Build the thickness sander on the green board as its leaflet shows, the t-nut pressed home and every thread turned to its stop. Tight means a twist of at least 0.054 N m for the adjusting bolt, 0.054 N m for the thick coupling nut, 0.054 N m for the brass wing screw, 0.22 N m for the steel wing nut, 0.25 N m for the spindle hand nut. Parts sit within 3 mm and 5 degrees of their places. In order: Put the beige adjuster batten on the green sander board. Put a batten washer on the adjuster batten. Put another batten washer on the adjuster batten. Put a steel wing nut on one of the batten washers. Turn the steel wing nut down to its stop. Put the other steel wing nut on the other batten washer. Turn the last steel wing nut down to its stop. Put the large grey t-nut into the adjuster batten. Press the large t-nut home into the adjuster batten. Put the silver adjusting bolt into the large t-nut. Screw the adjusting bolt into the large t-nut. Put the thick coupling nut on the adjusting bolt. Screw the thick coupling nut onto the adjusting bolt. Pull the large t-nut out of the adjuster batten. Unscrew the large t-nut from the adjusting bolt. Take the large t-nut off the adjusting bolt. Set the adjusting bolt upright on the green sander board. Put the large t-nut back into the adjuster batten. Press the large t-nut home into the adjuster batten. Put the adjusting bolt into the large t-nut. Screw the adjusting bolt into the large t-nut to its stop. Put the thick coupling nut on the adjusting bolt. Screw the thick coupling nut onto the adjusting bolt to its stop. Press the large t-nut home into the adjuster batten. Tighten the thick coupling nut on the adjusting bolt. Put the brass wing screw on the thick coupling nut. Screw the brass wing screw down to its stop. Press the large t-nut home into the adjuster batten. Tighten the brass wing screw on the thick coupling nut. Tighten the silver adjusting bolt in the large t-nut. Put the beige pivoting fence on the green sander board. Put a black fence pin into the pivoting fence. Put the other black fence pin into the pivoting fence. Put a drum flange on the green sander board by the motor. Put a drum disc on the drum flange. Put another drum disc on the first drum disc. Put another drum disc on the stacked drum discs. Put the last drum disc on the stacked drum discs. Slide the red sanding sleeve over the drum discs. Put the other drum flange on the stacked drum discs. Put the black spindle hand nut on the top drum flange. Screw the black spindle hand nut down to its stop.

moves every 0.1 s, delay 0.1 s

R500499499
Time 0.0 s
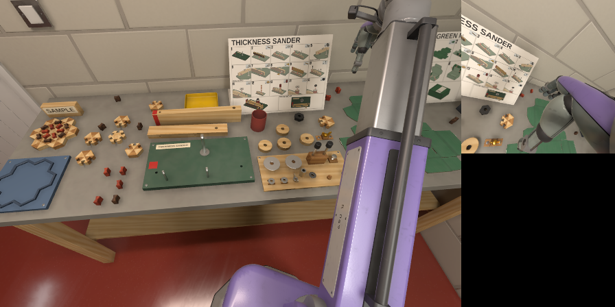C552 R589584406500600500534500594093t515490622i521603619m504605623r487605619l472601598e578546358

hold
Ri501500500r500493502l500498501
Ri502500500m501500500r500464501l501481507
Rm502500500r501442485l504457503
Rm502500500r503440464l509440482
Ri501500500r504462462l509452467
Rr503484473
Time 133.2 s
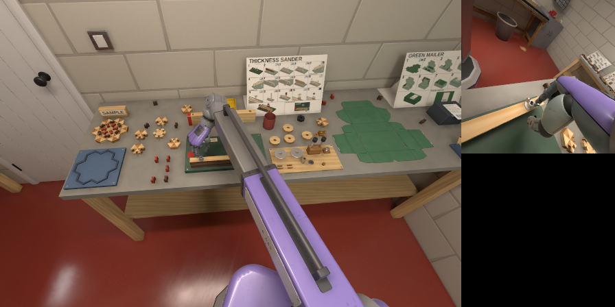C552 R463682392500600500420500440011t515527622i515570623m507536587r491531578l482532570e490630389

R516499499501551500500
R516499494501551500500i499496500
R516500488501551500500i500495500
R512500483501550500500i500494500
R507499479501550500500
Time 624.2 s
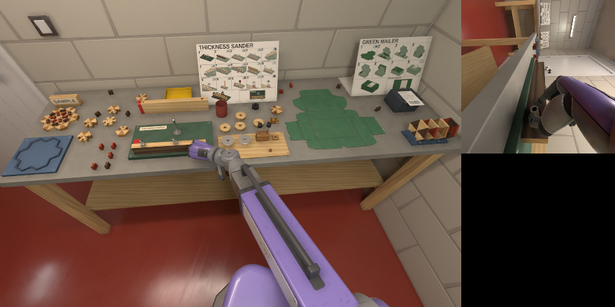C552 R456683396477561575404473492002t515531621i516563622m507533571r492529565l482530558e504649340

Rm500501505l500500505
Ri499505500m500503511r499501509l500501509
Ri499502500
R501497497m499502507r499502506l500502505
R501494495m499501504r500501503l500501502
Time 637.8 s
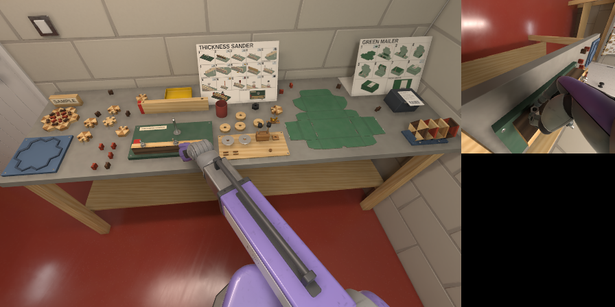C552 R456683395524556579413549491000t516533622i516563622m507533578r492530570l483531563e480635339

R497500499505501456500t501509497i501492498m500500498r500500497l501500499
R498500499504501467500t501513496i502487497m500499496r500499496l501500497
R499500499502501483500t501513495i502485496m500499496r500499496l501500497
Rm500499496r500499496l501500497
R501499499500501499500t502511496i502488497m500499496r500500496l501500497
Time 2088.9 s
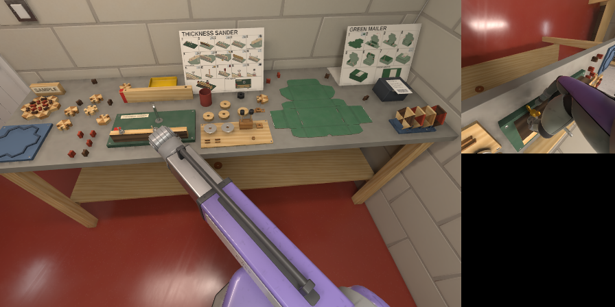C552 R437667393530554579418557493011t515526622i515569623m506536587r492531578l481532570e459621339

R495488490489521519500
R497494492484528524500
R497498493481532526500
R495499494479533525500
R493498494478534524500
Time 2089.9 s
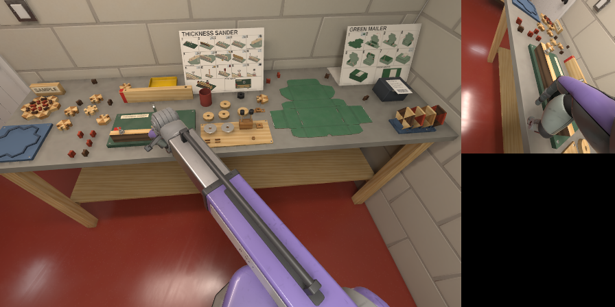C552 R428663382510599497427509568011t515526622i515569623m506536587r492531578l481532570e461612347

R488492499475535518500
R488492500474534518500
R489491502473534517500
R489491503473535515500
R489491505472535513500
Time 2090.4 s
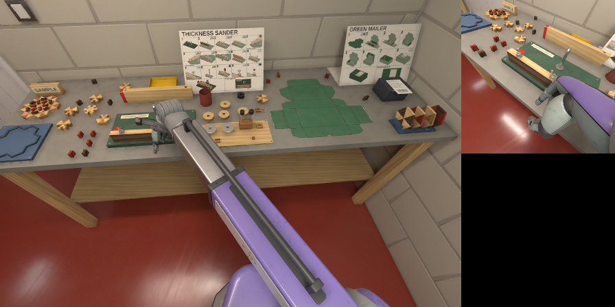C552 R420659381467586461472531591011t515526622i515569623m506536587r492531578l481532570e463610355

R490491506471535513500
R491491507470534512500
R493492508469534510500
R494493509469533508500
R495494509468533508500
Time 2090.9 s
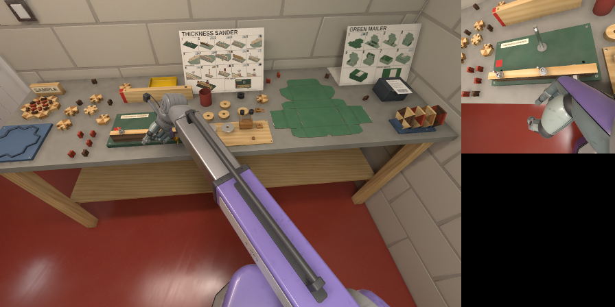C552 R414654385426552457512573567011t515526622i515569623m506536587r492531578l481532570e464610363

R495495509467532506500
R497496510466532505500
R498497510466531504500
R500499509465531503500
R500500508464530501500
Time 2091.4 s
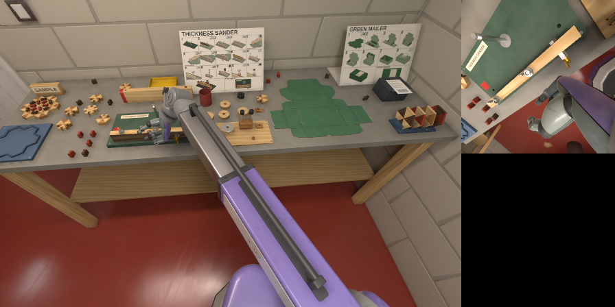C552 R411652391405526484525597504011t515526622i515569623m506536587r492531578l481532570e465612371

R502501507463529500500
R503502506462528499500
R503504505463526498500
R502508503469520497500
R501511500476514497500
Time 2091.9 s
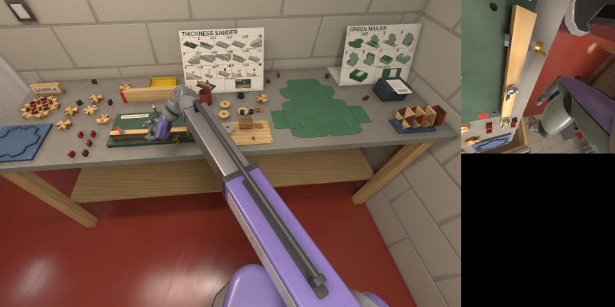C552 R411653395405527516512576436011t515526622i515569623m506536587r492531578l481532570e467616379

R501509499486507498500
R501503499
R501499500500500500500
hold
hold
hold
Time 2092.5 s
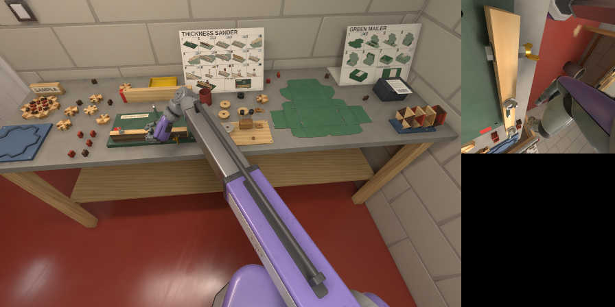C552 R412657396407533519507564424011t515526622i515569623m506536587r492531578l481532570e467619382

hold
R501494499
R501490499
R501491499
hold
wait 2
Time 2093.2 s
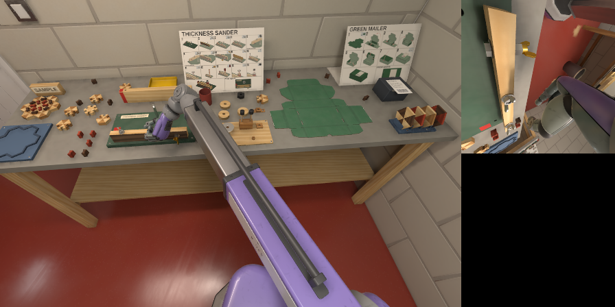C552 R412654395407533519507564424011t515526622i515569623m506536587r492531578l481532570e467617382

R501497499
R501491499e499493500
R501483499e499485501
R501476499e499478501
R501471499e499473501
R500471500e499473501
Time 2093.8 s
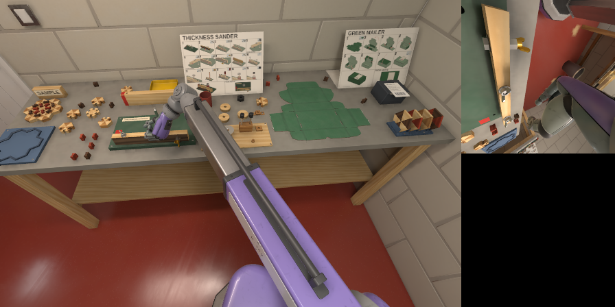C552 R412653395407532519507564424011t515526622i515569623m506536587r492531578l481532570e467618382

R500474500e498476501
R501478499e499479501
R501477499e499479500
R501479499e499481500
R501481499e499482501
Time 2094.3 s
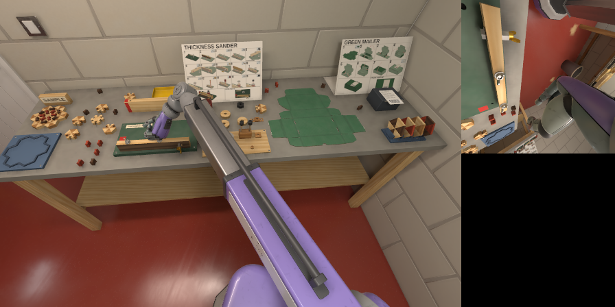C552 R412652396407533519507564424011t515526622i515569623m506536587r492531578l481532570e467616382

R501483499e499483500
R501487499e499488501
hold
hold
hold
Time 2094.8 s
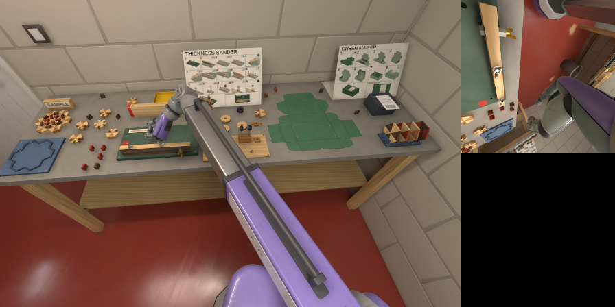C552 R412654395407532519507564424011t515526622i515569623m506536587r492531578l481532570e467617382

hold
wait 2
B500504500
B499509500
B499515500
B499519500
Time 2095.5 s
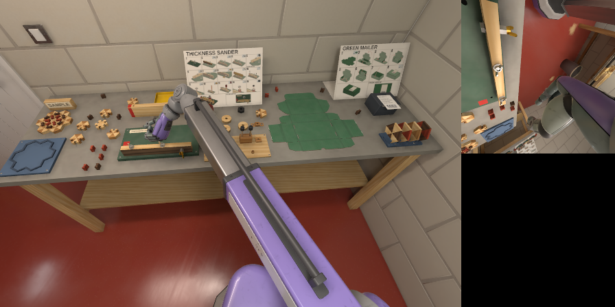C552 R412654395407532519507564424011t515526622i515569623m506536587r492531578l481532570e467617382

B498524500
B497529500
B497535500
B498539500
B497543500
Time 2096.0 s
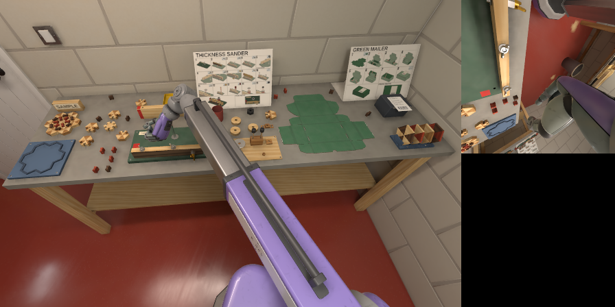C552 R411654396407532519507564424011t515526622i515569623m506536587r492531578l481532570e469617382

B497546500
B496551500
B496554500
B495559500
B496560500
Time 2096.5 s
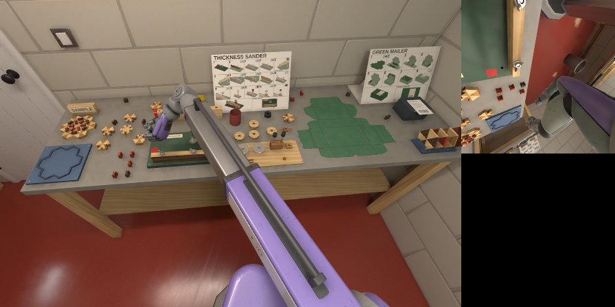C552 R412654395407533519507564424011t515526622i515569623m506536587r492531578l481532570e470617382

B496563500
B495566500
B495567500
B495570500
B495571500
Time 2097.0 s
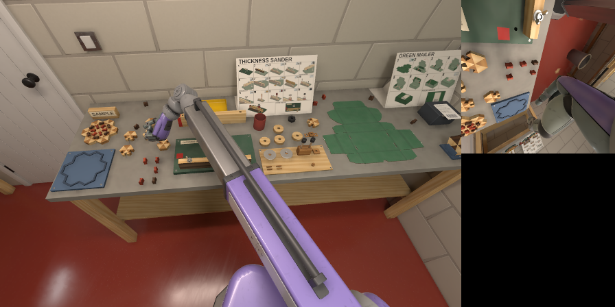C552 R412654396407532519507564424011t515526622i515569623m506536587r492531578l481532570e470617382

B494572499
B494572500
B495571500
B495570500
B495570500
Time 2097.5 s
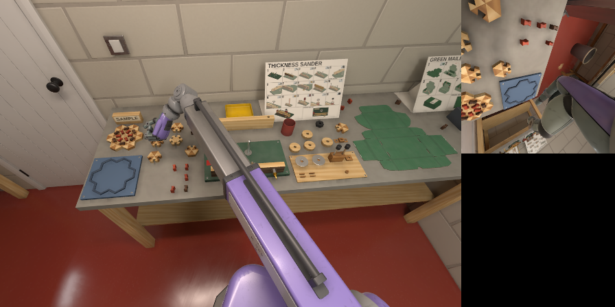C552 R412654395407533519507564424011t515526622i515569623m506536587r492531578l481532570e471617381

B495570500
B495568500
B495566500
B495563500
B496561500
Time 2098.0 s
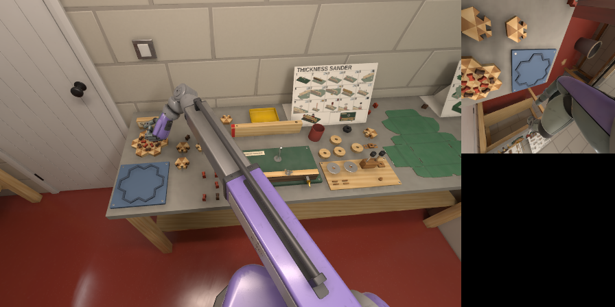C552 R412654395407532519507564424011t515526622i515569623m506536587r492531578l481532570e470617381

B496557500
B496555500
B496551500
B497547500
B497542500
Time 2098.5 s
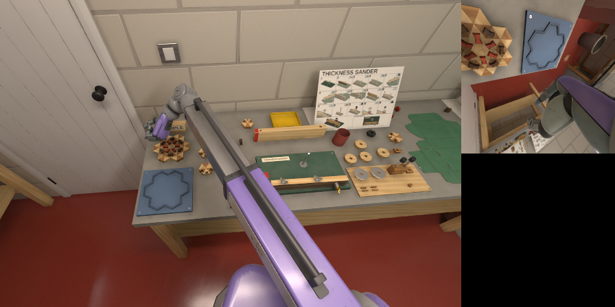C552 R412654395407533519507564424011t515526622i515569623m506536587r492531578l481532570e470617382

B497539499
B497534500
B498530500
B498524500
B499519500
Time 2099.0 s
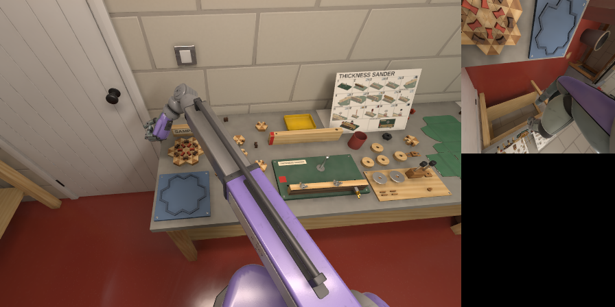C552 R412654395407533519507564424011t515526622i515569623m506536587r492531578l481532570e469617382

B499514500
B499509500
hold
hold
hold
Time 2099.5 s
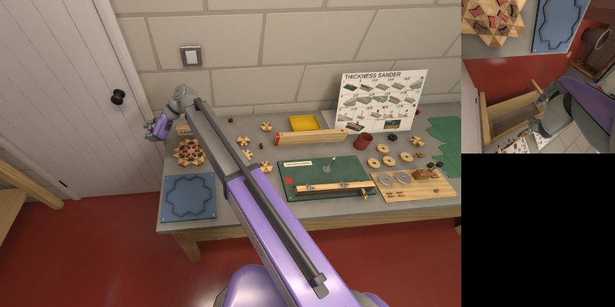C552 R412654395407533519507564424011t515526622i515569623m506536587r492531578l481532570e468617382

hold
hold
R504503504511492496500t500497500i500503500
R510506509523485492500
R525506515531479488500i500502500
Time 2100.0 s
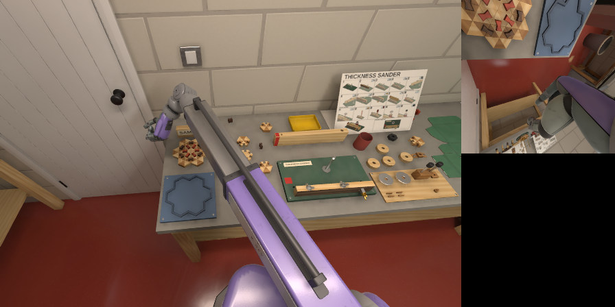C552 R413655397407534516514571431013t515525622i515570623m506536587r492531578l481532570e467616382

R541504517532477485500
R553501516529478484500
R558500514526480484500
R560499512522483485500
R560498511518485485500
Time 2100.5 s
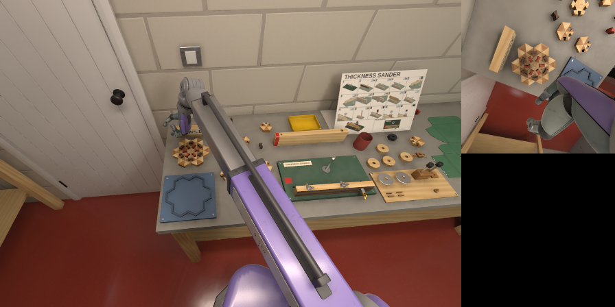C552 R435658404414551503550585482015t515523622i515571623m506536587r492531578l481532570e474610381

R561497509515487485500
R561497507512489485500
R561497505510490486500
R561497505509490486500
R561496503508491486500
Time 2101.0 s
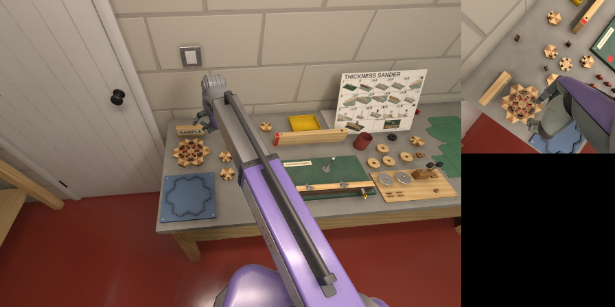C552 R466658408428570500569571513015t515523622i515571623m506536587r492531578l481532570e490605377

R561496502507492486500
R561497500505493486500
R561497499504494486500
R561497498503494486500
R562497497502495487500
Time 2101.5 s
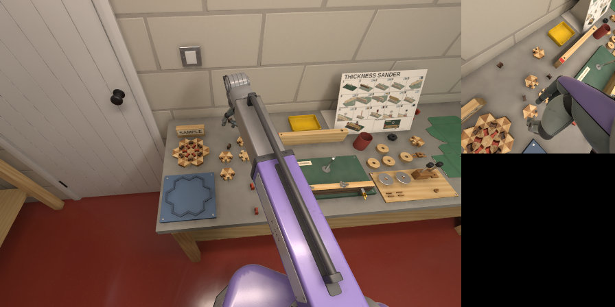C552 R496657409447584499581551529015t515523622i515571623m506536587r492531578l481532570e507603374

R561497495501495487500
R561497494500496487500
R560498492500497487500
R561498491499497488500
R561499489498498488500
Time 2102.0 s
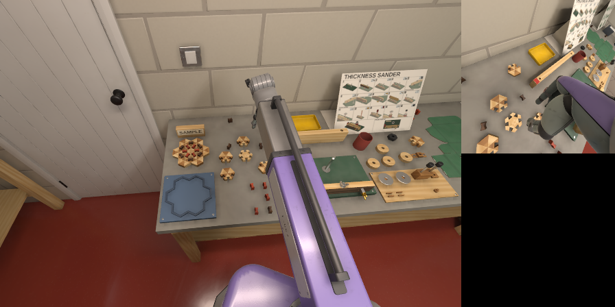C552 R527657406466594496587533536015t515523622i515571623m506536587r492531578l481532570e523603370

R561499489497498489500
R559499487496499489500
R560500486496499489500
R560501484495500489500
R559502483494500490500
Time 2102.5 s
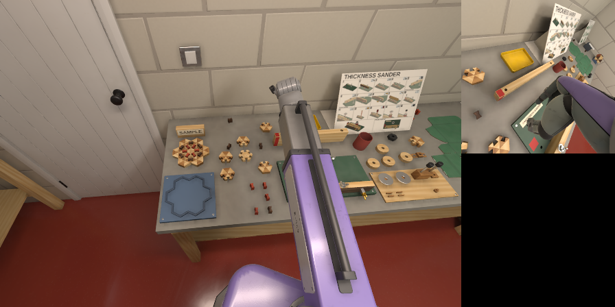C552 R557657400484598489591519537015t515523622i515571623m506536587r492531578l481532570e540604367

R558503482494501491500
R558504480493501492500
R558506478493502493500
R557508478493504494500
R556512477494506496500
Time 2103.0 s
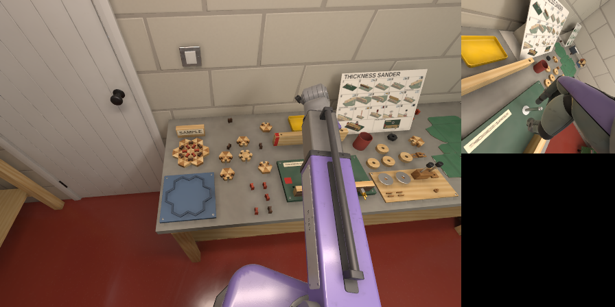C552 R586659391496598478593511534015t515523622i515571623m506536587r492531578l481532570e558608364

R556517476495509498500
R554521475496510500500
R551524474495510500500
R548528473495510501500
R545532473494510501500
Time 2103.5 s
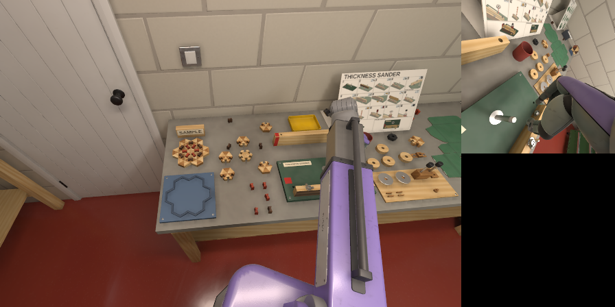C552 R613670379493595470597513518015t515523622i515571623m506536587r492531578l481532570e580616361

R539538473493509502500
R530541474493507502500
R518537478494504502500
R508529483495502502500
R503517490497501501500
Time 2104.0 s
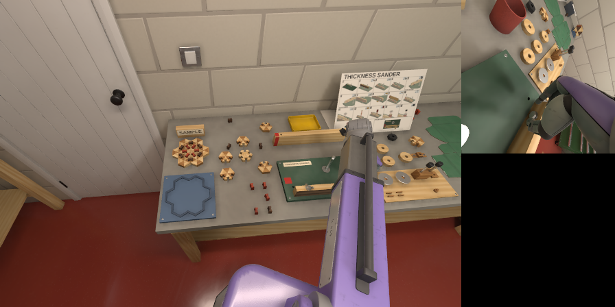C552 R627688366485591461598518505015t515523622i515571623m506536587r492531578l481532570e597632358

hold
hold
hold
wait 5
R499500499
hold
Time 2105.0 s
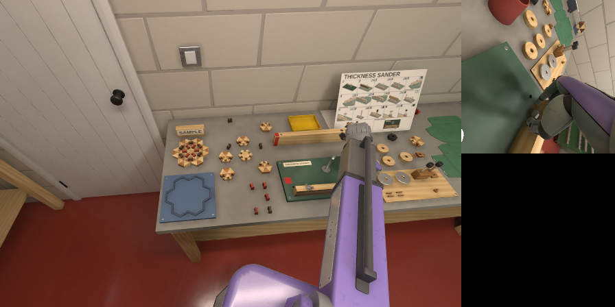C552 R628691365485590460598518504015t515523622i515571623m506536587r492531578l481532570e598636358

hold
R500499499
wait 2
R499503493500500493500
R498507488501500487500
R497506490501500488500
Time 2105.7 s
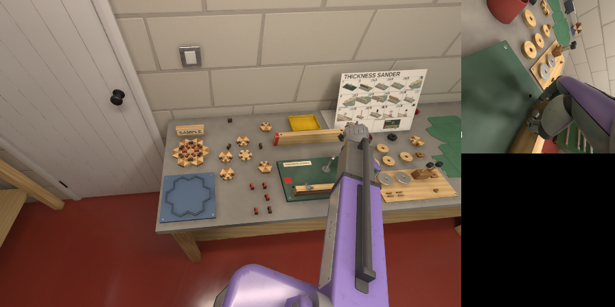C552 R627692363490591460599513504015t515523622i515571623m506536587r492531578l481532570e596637357

R499502495
hold
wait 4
R501499499t501504500i500497500
R501500498t500508500i500494500
R501500498t500511500i500491499
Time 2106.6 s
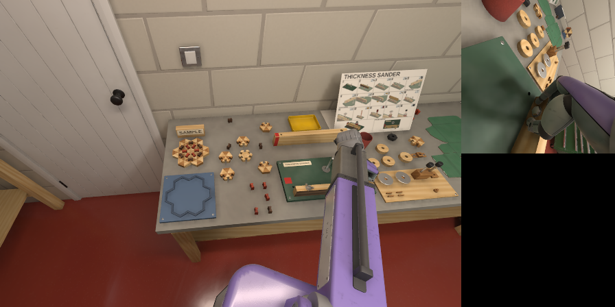C552 R627694361497592460600505504014t515524622i515571623m506536587r492531578l481532570e592640354

R501500498500501500500t500501500i500498500
Rt501505498i501493499m500500498r500500498l501500499
Rt501510496i502488498m500498496r500499496l501499496
Rt501517494i502483496m500498496l502499496
Rt501513496i502487497m500498496r500499496l502499496
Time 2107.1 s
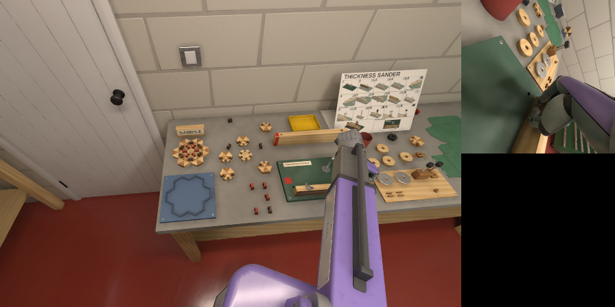C552 R628694361497592460600505503000t516533621i516562622m506536585r492531577l482532569e592640354

Rt500507498i500494498m500498496r500499496l502500496
R499499499t500505498i500496499m500498496r500499496l501500496
Rm501499496r500499496l501499496
R500499499500499500500t500506498i501494499m501499496r500499496l500499496
Rt500508498i501491498m500499496r500499496
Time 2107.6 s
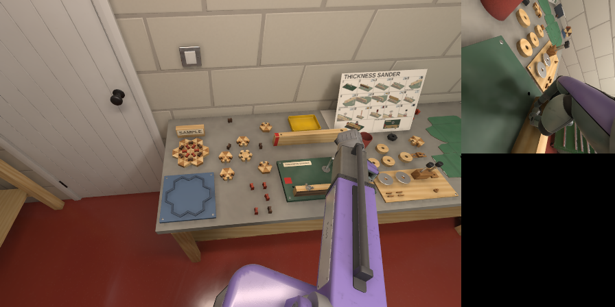C552 R628694361497592460600505503000t515534621i516562622m507532578r492529571l484531561e592640354

Rt500506499i501493499m500499496r500499496l500500498
Ri501495499m500500496r500500496l500501498
hold
Rm500501498l501501500
R499499499501500498500m500501498r500501498
R498499499501500493500
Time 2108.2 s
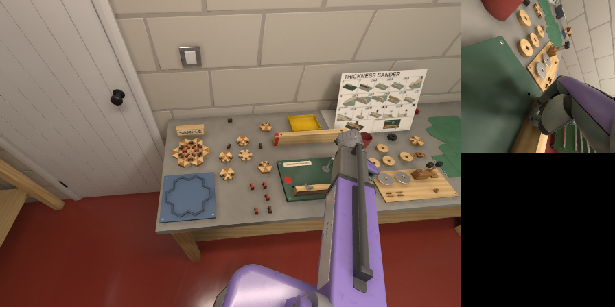C552 R628694361497592460600505504000t515534621i516561622m507532572r492529566l483531557e592640354

R498499499501500489500
R498499499501500488500i501493499r499500498
R498499498501500488500t501507497i501491498
R498500498501500488500t501505498i501494499
R498500499501500488500r500500498
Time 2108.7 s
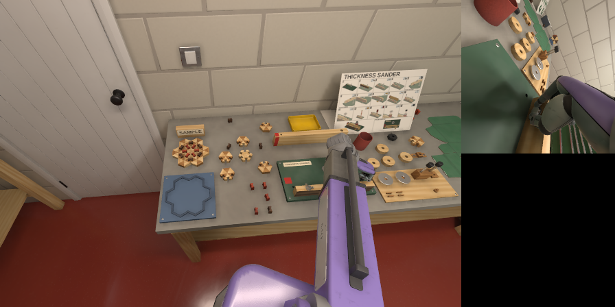C552 R627694361514591462599487504000t515534621i516562622m507533571r492529565l483531557e585644353

R498500499501500490500t501506498i501492498
R499500499501500493500t501508497i500490497m500500499
Rt501506499i500491498
Rt501503499i500493498
R500499499500500499500t502504499i501491498
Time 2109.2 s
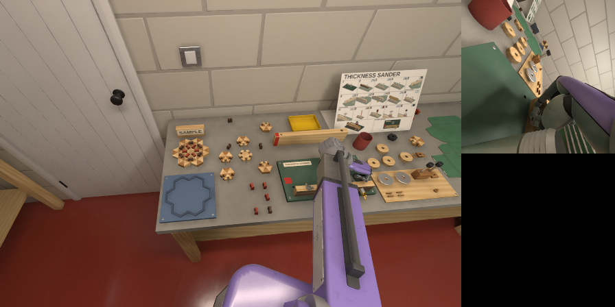C552 R627694361525590463597475503000t514535621i516563622m507533570r492529565l483531557e580648352

Rt502507498i501490498
Rt502505499i501492499r500500498l500499500
Rt502504499
Rt502505499l500500501
Rt502507498i501490498
